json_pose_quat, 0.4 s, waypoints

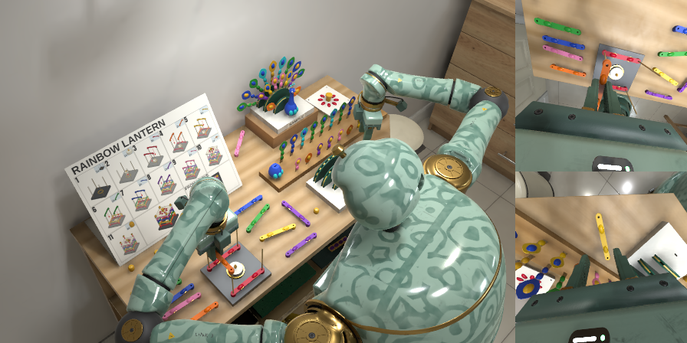R 411 -491 78, 1 0 -100, -67 74 0, 44. L 446 134 146, 0 0 -100, -15 -99 0, 11. Base. Camera -29 555 1166, 42 -50 -76, -77 -64 0
{"right": {"position": [0.411, -0.491, 0.078], "rotation": [0.003, -0.361, 0.932, 0.000], "gripper": 0.044}, "left": {"position": [0.446, 0.134, 0.146], "rotation": [0.000, 0.997, -0.075, -0.001], "gripper": 0.011}, "base": [0.000, 0.000, 0.000]}

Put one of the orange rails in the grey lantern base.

{"left": {"position": [0.445, 0.134, 0.107], "gripper": 0.000}}
